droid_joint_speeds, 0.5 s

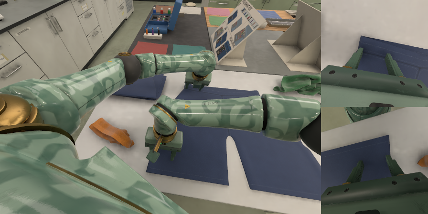R joints 98 -17 -112 90 -102 83 -127, 270 124 851, -19 -8 -98, -44 90 1, 60. L joints 80 21 -80 63 81 -92 98, 658 190 849, 31 16 -94, 43 -90 -1, 60. Torso joints 298. Base. Head 35 52. Camera 143 43 1327, 50 35 -79, 57 -82 0

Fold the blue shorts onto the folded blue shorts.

[-0.01, -0.01, -0.01, -0.01, 0.00, -0.01, 0.00, 0.45, -0.01, 0.00, 0.00, 0.00, -0.01, 0.01, 0.00, 0.45, 0.000, 0.000, 0.000, 0.000, 0.00, 0.00]
